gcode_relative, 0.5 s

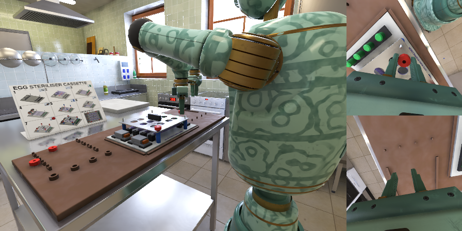R 519 -336 164, 0 0 -100, 0 100 0, 34. L 414 -30 129, 0 1 -100, -64 77 1, 29. Base. Camera -41 636 323, 58 -77 -26, -80 -60 -3

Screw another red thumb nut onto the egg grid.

T2 G91 G1 X-6.0 Y-17.3 Z0.3 A-0.3 B0.1 C7.5 S0.0
